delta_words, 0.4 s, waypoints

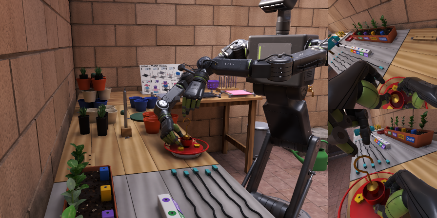R 82 427 1146, 65 70 -30, -39 -3 -92, 17, tips 17 24 123, 15 68 124, 6 45 63, -10 43 56, -22 42 51. L 92 286 1135, -17 98 7, 39 0 92, 13, tips 15 -27 124, 15 -67 125, 6 -44 74, -10 -40 66, -22 -39 59. Base. Camera 469, 0 23 97, 100 0 0

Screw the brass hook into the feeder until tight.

R left 1 down 9 away 3 tipaway 1 close 15t506531489i505474490m500500500r500500500l500500500 L down 2 open 1t500500500i501499500m500500500r500500500l501500500 B500500500
